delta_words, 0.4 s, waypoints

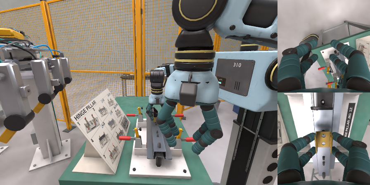R 90 330 630, 0 100 0, 100 0 -5, 29, tips 18 -22 130, 19 23 131, -19 22 131, -19 -23 130. L 89 159 215, 0 100 1, -91 0 41, 26, tips 19 22 131, 19 -21 131, -19 -21 131, -19 21 131. Base. Camera 487, -1 29 96, 100 2 0

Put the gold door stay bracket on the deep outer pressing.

R left 1 down 9 near 1 tipright 1 close 15t500529486i500455469m500455470r500544471 L right 0 open 1t500500500i500500500m500500500r500500500 B500500500
